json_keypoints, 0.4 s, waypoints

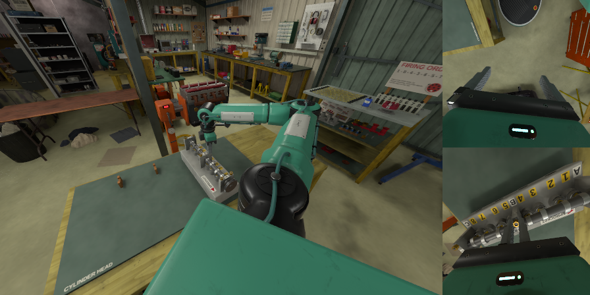R 390 -593 179, 1 0 -100, -70 72 0, 11. L 378 296 575, -1 0 -100, -57 82 1, 110. Base. Head -66 38. Camera 89 -80 664, 32 -71 -62, -91 -41 0
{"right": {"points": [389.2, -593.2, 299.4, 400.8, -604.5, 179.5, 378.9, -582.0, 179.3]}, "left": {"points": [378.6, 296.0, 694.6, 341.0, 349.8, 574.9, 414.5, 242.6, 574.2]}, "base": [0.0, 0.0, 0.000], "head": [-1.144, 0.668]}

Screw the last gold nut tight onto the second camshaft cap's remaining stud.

{"right": {"points": [389.4, -593.8, 301.0, 408.6, -603.7, 181.1, 371.2, -583.6, 181.0]}, "left": {"points": [378.4, 296.1, 694.6, 340.8, 349.8, 574.9, 414.3, 242.6, 574.3]}, "base": [0.2, 0.3, 0.000], "head": [-1.142, 0.668]}
